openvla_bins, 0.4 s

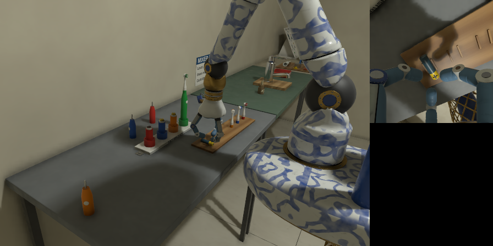R 87 54 954, -4 91 41, 99 7 -7, 31, tips 0 -23 132, 20 12 133, -20 12 133. Base. Camera 1274, 4 -91 -41

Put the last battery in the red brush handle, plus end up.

127 131 129 128 129 128 55 128 128 128 128 128 128 128 128 128 128 128 128
